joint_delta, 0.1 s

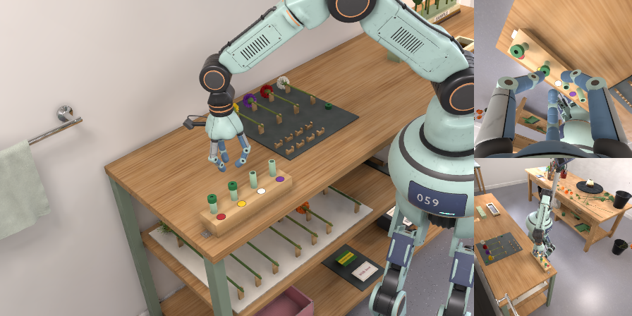R joints 60 36 86 12 54 122, 281 -481 152, 4 3 -100, -99 15 -3, 31, tips 0 -24 147, 20 11 147, -20 11 146. Torso joints 273. Base. Camera 1222 197 1001, -67 -46 -59, -51 86 -10

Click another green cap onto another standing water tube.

R550511493487496430499t500500500i500500500m501500500 B500500500
